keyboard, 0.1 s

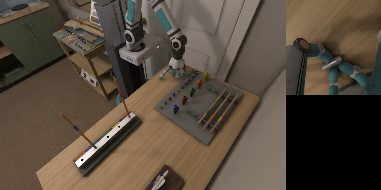R 153 718 769, -2 100 -2, 59 0 -81, 21, tips 0 -18 133, 113 -37 129, 11 15 133, -11 15 133, -112 -36 130. Base. Camera 718, -9 76 64, 99 11 0

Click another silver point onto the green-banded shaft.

> f1 x10 thumb 0 1 0
